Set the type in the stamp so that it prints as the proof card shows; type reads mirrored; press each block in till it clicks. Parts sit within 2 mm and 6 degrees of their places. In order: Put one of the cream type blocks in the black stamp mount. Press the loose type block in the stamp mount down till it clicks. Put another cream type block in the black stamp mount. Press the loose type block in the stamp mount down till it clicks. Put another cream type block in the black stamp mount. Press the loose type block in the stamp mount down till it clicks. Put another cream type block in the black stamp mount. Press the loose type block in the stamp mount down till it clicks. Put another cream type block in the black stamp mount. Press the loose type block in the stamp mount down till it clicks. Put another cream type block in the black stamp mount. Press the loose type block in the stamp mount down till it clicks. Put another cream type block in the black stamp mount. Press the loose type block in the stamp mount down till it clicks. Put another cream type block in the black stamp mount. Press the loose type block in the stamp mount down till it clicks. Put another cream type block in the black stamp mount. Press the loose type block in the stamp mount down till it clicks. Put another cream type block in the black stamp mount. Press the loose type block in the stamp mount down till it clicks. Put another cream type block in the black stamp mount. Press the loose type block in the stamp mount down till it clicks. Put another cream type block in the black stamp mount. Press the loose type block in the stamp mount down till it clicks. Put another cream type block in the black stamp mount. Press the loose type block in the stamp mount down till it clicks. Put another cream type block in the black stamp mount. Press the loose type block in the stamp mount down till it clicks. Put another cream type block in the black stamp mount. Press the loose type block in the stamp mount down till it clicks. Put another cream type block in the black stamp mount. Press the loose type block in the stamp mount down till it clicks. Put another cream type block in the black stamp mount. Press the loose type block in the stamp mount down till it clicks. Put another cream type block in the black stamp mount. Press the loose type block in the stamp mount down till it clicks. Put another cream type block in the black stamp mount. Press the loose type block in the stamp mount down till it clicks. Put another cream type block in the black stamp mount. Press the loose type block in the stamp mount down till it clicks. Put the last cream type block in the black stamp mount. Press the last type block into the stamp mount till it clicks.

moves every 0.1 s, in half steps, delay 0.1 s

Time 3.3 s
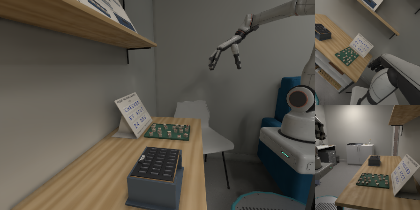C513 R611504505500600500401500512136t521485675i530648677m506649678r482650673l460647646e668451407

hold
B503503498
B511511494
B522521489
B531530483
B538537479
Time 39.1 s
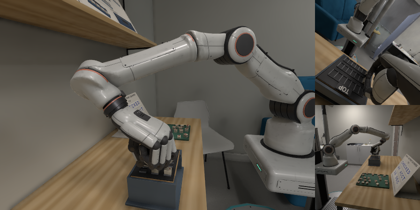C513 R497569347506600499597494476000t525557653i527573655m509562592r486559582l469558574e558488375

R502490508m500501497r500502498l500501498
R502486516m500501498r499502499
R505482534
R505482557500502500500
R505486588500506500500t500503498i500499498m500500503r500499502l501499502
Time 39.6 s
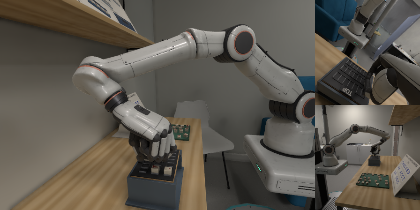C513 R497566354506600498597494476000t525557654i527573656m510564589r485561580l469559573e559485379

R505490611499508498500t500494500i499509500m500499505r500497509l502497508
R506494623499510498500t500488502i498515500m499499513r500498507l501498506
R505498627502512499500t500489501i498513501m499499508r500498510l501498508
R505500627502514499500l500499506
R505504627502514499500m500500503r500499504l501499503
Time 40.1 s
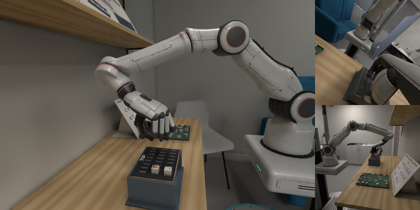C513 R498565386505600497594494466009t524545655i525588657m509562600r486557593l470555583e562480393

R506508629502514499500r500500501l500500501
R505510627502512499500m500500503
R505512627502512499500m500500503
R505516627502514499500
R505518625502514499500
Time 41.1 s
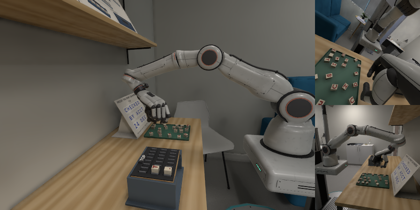C513 R500577452506600495582492443009t524545655i525589657m509561605r486557593l469555584e558496426

R501536549502506501500
R500532529502504501500
R498518509
R501510502
R499502498502500501500
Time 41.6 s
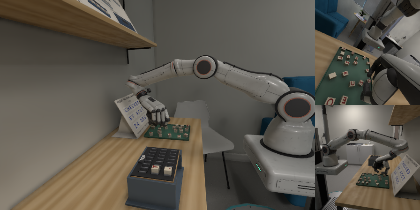C513 R500584460505600495580493440009t525545655i525589657m509561605r486557593l469555584e556502431

R500500500
hold
hold
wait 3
R501500496
hold
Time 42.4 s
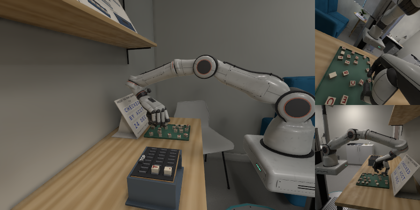C513 R500584460505600496580494440009t525545655i525589657m509561605r486557593l469555584e556502431

hold
hold
R505506503500502500500
R505514505500504500500
R506518507500504500500
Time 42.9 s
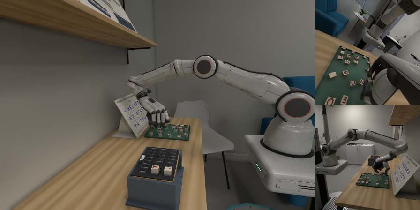C513 R500586460505600496579493439009t525545655i525589657m509561605r486557593l469555584e556503431

R505518505500504500500
R503518503
R502516501
R502512499
R501506498
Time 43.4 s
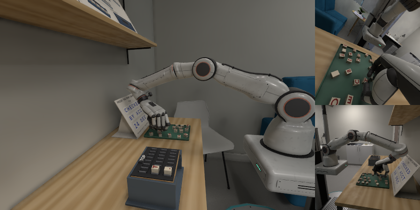C513 R501591461506600496578493438009t525545655i525589657m509561605r486557593l469555584e556505432

hold
R502498499
hold
Rt500505500i501495500
hold
Ri501495500
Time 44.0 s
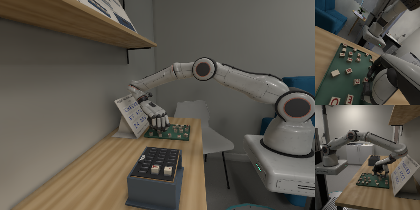C513 R501591461505600496578493438004t525548655i526585657m509562605r486557593l469555584e556505432

Rt500503500i500495500
Rt500499499i500498499
R502500499t500501498i500496497m500500497r500500498l501500498
Rt500502498m500500496r500500496l501501496
Rt501505499i501496499m500500495r500500496
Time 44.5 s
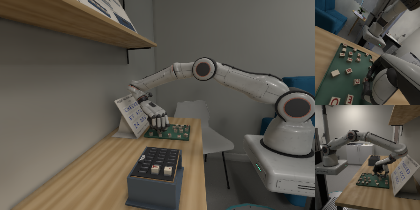C513 R501591461505600496578493438004t524548654i525583656m509562603r486557591l470556582e556505432

Ri501495499m500500495r500500496l501501496
Rt501506498i501495498m500500496r500500496l500501497
Rt501507497i501493497m500500496r500501496l500501497
R502498499m500500496r500501496l500501497
R502492499t501508497m500500496r500501496l500501497
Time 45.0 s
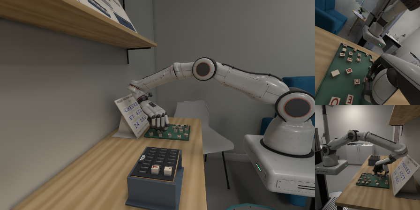C513 R501591461505600496578493438003t525548655i526583657m509562595r486558585l469558577e556505432

R501482498500498500500i501492496m500501496r500501497l500501497
R502468493500492500500
R502454483500480500500m500501497r500502498l500501498
R500442469500464500500
R500440452500446500500
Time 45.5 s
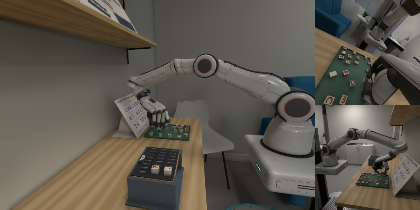C513 R500582458505600496587494450004t525548655i525583657m509563590r486560581l469559573e557499428

R500446440501428498500m500501499r499502498
R500452432501416498500
R499458426501412498500
R500464423501412498500
R500470421501412498500
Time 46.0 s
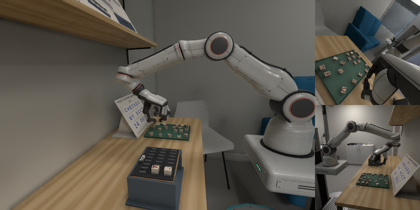C513 R500570440506600501597494524004t525548655i525583657m509564589r485561579l469559572e563480406

R500474421502414499500
R498476422502414499500
R497480420502414499500
R497482420500414500500
R500484421500414500500
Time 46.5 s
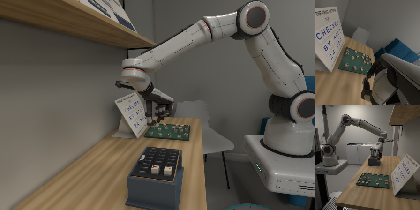C513 R499564419503600506548493588004t525548655i525583657m509564589r485561579l469559572e581464390

R498486424500414500500
R498490424499414502500
R496490422499414502500
R496492422499414502500
R496494424497414503500
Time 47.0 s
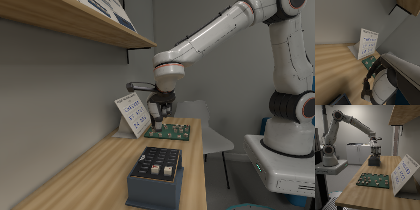C513 R497562398499600508467492594004t525548655i525583657m509564589r485561579l469559572e603454387

R496496424496414501500
R494496425496414501500
R493500427497418503500
R494502439495426503500
R494504456495442503500
